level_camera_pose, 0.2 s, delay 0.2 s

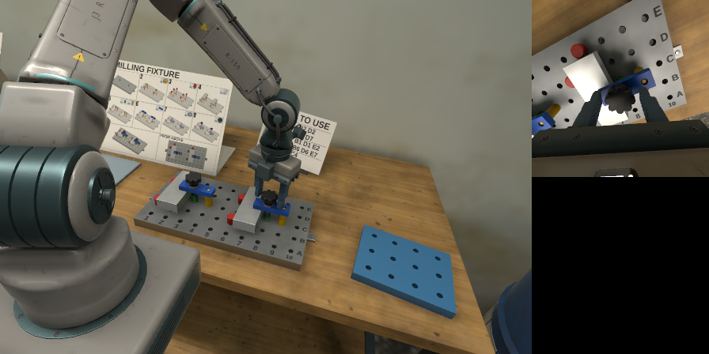R 50 450 549, 0 100 1, 82 1 -57, 54. Base. Camera 552, 5 58 81, 100 -9 0
R513612387500600501582501443054 B500500500

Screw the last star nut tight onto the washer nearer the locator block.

R511601386
